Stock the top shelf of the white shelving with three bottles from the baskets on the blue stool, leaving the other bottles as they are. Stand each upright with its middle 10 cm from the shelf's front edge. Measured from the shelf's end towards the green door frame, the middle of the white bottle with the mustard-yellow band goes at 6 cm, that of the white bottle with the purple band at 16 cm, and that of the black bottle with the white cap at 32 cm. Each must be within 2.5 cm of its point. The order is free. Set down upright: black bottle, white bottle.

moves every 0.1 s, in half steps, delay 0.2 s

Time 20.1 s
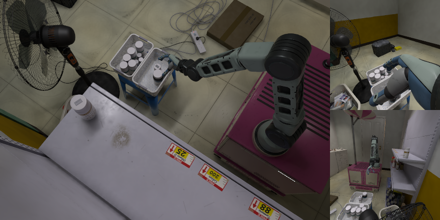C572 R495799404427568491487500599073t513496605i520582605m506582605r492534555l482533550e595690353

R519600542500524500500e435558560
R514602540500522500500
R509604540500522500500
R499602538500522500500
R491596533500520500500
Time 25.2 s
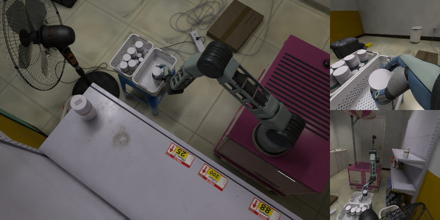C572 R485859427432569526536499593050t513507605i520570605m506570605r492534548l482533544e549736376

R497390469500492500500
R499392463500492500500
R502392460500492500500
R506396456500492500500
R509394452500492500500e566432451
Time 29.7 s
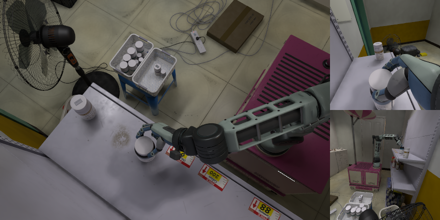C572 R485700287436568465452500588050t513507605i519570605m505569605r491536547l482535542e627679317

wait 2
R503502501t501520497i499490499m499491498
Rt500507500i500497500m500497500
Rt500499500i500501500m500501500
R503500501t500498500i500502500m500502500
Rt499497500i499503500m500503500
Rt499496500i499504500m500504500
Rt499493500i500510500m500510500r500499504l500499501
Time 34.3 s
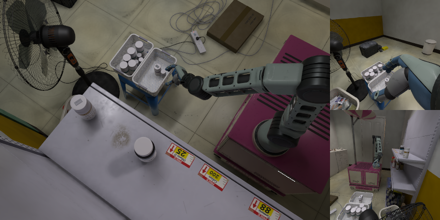C572 R501780382431572505508500600057t513505605i520574605m506574605r492534556l482533550e611681330

R501584572500510500500
R501582572501510502500
R502584574501508502500e435544575
R502586574500508500500e440550582
R502584569500508500500e443554578
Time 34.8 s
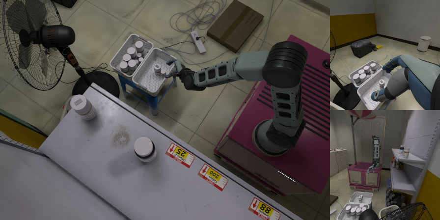C572 R501803402432572511517500599057t513505605i520574605m506574605r492534556l482533550e591689346

R501586565500506500500e444560576
R499588566500506500500e448564574
R498588564501506502500e449570573
R495590562500506500500e453574571
R491592559500506500500e453580567
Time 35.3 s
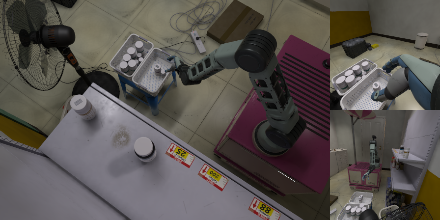C572 R501827421433572516523500597057t513505605i520574605m506574605r492534556l482533550e576705367

R485594555500506500500e453584561
R481590546500508500500e453584552
R477580537501508502500
R475568527501506502500
R475554518500504500500
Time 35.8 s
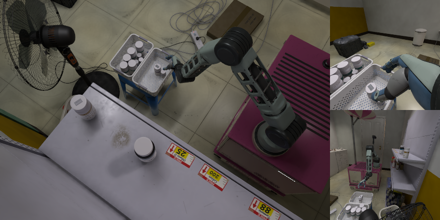C572 R498853437434572520529501596057t513505605i520574605m506574605r492534556l482533550e563726384

R477540512500504500500
R485524507500504500500
hold
hold
hold
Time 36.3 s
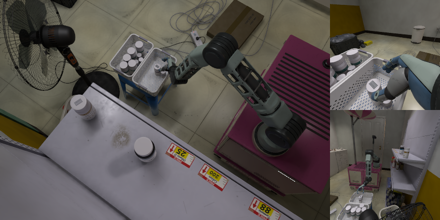C572 R491867442435572523533501594057t513505605i520574605m506574605r492534556l482533550e555740388

R500498500
R500500500
R495508502
R486518504503500501500
R482526504
R483526506
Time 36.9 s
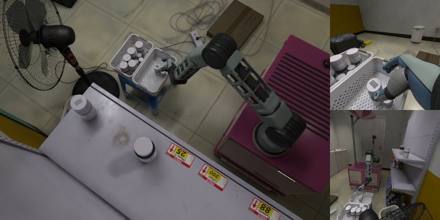C572 R491868442435572523534501594057t513505605i520574605m506574605r492534556l482533550e554741389

R484524507
R485522507t500502500i500496500m500496500e491528509
R489518505t500503500i500495500m500495500e493524508
R493512503m500495500e494518505
Rt500503500i500497500m500496500
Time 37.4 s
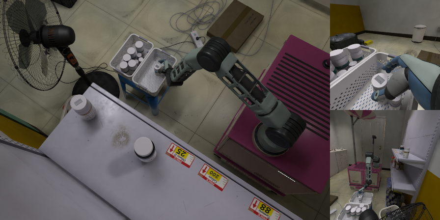C572 R486875444435572524534500594056t513505605i520573605m506573605r492534556l482533550e550749390

R500500500
Rt500503500
Rt499503500i500495500m500495500
Rt499504500
Ri500495500m500495500
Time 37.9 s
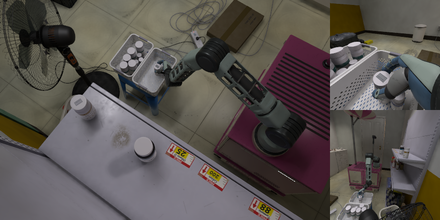C572 R485877444434572524534500594045t513509605i520568605m506567605r492534556l482533550e550751390

Rt500504500i500495500m500495500
Rt500500499i500495500m499500500
Rt501505499i500498499m500498499r500500499
Rt501515498i500495499m500494498r500500498l500500498
Rt502524495i499491498m500490497r500500497l501500498
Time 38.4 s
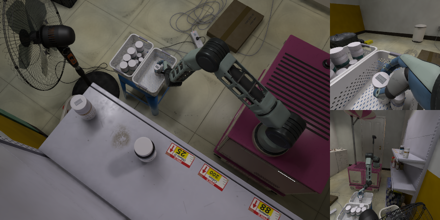C572 R485877444434572524534500594038t512511605i520561606m505562605r492534556l482533550e550751390

Rt502525494i499489497m499489496l501500498
Rt502525494i499486497m499487496r500500498l501500498
Rt502524494r500500498
Rr500500498l500500498
Rr500500498l500500498
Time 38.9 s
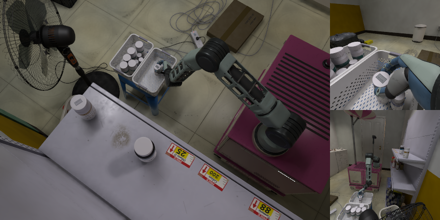C572 R485877444435572524534500594034t512514604i520561605m505561605r492534553l483533548e550751390

R502486499
R500466500i498488497r500500498l500500498
R498440501
R493418499500498500500
R489404494500494500500r500501498l500501499e529428476
R486396489500490500500e536424473
